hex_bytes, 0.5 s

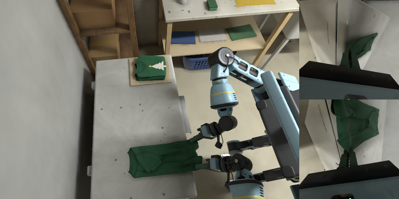R 199 1046 321, -69 71 -17, -69 -71 -14, 4. L 215 1044 186, -72 69 6, -69 -72 0, 6. Base. Camera 1940, -2 88 48, 100 3 0

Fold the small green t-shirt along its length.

80690B6FBAC1831852FFF7F3912708ACC7CB7A3F7C800800800
